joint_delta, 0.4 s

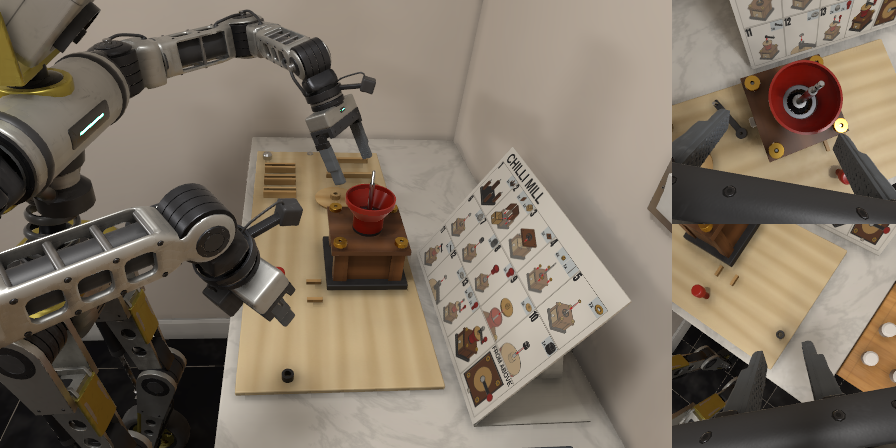R joints 118 69 -111 117 -74 63 -10, 432 -220 224, 27 39 -88, 82 -58 0, 38. L joints 95 52 -85 109 -101 74 37, 511 178 221, 44 -18 -88, -38 -93 0, 108. Torso joints 474. Camera 531 -693 706, -4 81 -58, 99 9 6

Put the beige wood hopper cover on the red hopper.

R498500499500498498500500 L431666474518531394290500 T502
